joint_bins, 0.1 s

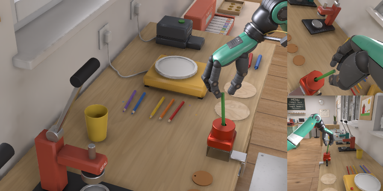R joints 55 -7 135 -3 -92 4, 335 -345 220, 0 1 -100, 50 -87 -1, 22, tips 22 38 153, 34 80 155, 9 80 154. Camera 1404 -194 887, -78 -29 -55, -36 93 2

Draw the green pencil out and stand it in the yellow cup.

127 126 126 128 131 129 36 128 131 127 128 126 128 128 127 128
